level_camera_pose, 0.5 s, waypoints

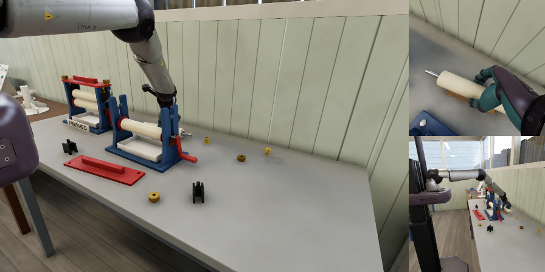R -181 364 914, -35 93 5, 37 9 93, 37, tips 15 21 124, 24 73 125, 7 73 125, -10 40 59, -21 40 54. Base. Camera 397, 1 40 92, 100 -2 0
R455591478465593505537509593037t500500500i500500500m500500500r500500500l500500500 B500500500

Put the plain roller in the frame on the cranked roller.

R455584478466594505537508593023t503530491i498484496m499485495r499502497l500502498 B500501500
